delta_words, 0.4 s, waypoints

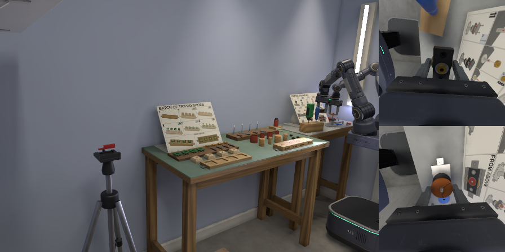R 1261 436 2430, 0 100 0, -55 0 84, 55. L 1110 401 2329, 0 100 0, -56 0 83, 56. Base. Camera 548, 0 23 97, 100 -2 0

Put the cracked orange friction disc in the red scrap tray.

R right 29 up 36 away 43 cw 5 close 11 L up 1 tipaway 0 close 11 B500500500
